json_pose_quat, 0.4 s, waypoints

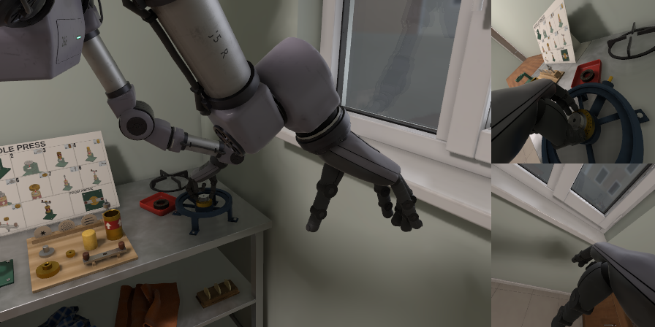R 487 -386 411, 0 0 -100, 100 0 0, 96, tips 15 -12 123, 26 105 124, 5 106 125, -16 106 122, -40 102 103. L 341 384 88, 0 1 -100, 98 -21 0, 35, tips 15 -22 125, 23 -72 126, 5 -72 125, -11 -40 66, -27 -38 60. Base. Camera 253 -793 674, 19 91 -37, 98 -21 -1
{"right": {"position": [0.487, -0.386, 0.411], "rotation": [0.000, 0.707, 0.707, 0.000], "gripper": 0.096, "thumb": [0.015, -0.012, 0.123], "index": [0.026, 0.105, 0.124], "middle": [0.005, 0.106, 0.125], "ring": [-0.016, 0.106, 0.122], "little": [-0.040, 0.102, 0.103]}, "left": {"position": [0.341, 0.384, 0.088], "rotation": [0.002, -0.777, -0.630, -0.003], "gripper": 0.035, "thumb": [0.015, -0.022, 0.125], "index": [0.023, -0.072, 0.126], "middle": [0.005, -0.072, 0.125], "ring": [-0.011, -0.040, 0.066], "little": [-0.027, -0.038, 0.060]}, "base": [0.000, 0.000, 0.000]}

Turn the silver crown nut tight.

{"right": {"position": [0.487, -0.386, 0.412]}, "left": {"rotation": [0.002, -0.773, -0.634, 0.000], "gripper": 0.030, "thumb": [0.015, -0.026, 0.125], "index": [0.023, -0.067, 0.126], "middle": [0.005, -0.069, 0.126]}}
